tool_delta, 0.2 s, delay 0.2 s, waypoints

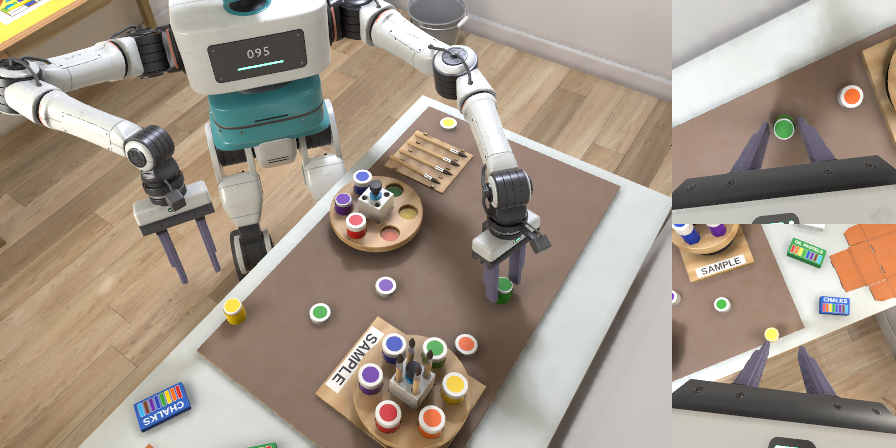R -314 876 585, 12 94 -31, -92 -1 -38, 52. L 274 981 592, 11 98 -14, -80 0 -60, 54. Base. Camera 1790, -5 79 61, 100 6 0

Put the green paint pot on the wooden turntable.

R500500500501500499500 L499501505500499500460
